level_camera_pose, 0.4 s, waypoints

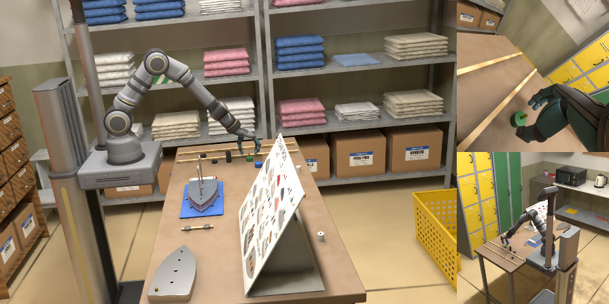R 22 685 1751, 0 100 0, 100 0 2, 42, tips 13 12 104, 20 67 105, 5 66 105. Base. Camera 728, -3 36 93, 100 9 0
R505671688500600500600500502042t500500500i500500500m500500500 B500500500

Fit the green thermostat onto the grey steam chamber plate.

R505678688i500501500m500501500
